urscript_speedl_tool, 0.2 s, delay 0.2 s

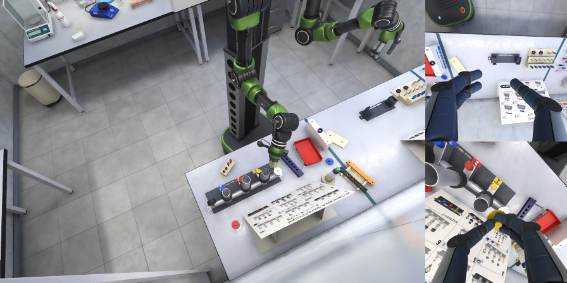R 173 986 424, 1 100 0, 39 -1 92, 2, tips 0 -10 145, 12 6 146, -12 12 146. L 716 832 878, 17 98 -11, 92 -12 36, 48, tips 0 33 145, 12 -32 147, -12 -32 146. Base. Camera 1218, -9 87 48, 99 10 0

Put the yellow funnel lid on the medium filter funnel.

speedl(in_tool([0.007, -0.015, 0.039, 0.02, -0.02, 0.20]), a=5) # right
rq_move(255) # right
set_thumb([0.000, 0.000, 0.000]) # right
set_index([0.000, 0.000, 0.000]) # right
set_middle([0.000, 0.000, 0.000]) # right
speedl(in_tool([0.000, 0.000, 0.000, 0.00, 0.00, 0.00]), a=5) # left
rq_move(157) # left
set_thumb([0.000, 0.000, 0.000]) # left
set_index([0.000, 0.000, 0.000]) # left
set_middle([0.000, 0.000, 0.000]) # left
set_base([0.000, 0.000, 0.00])
